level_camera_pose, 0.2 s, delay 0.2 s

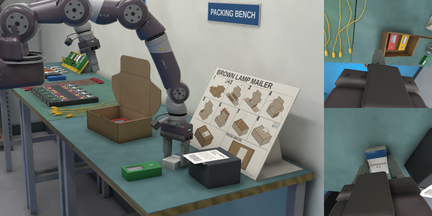R 47 526 1375, -1 100 0, 77 1 -63, 56. L -277 321 1892, 28 95 -12, 53 -26 -81, 0. Base. Camera 546, 0 25 97, 100 0 0
R512632594499600500577501437056 L431580723528595488553474419000 B500500500

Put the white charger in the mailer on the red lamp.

R511632594499600500577501437053
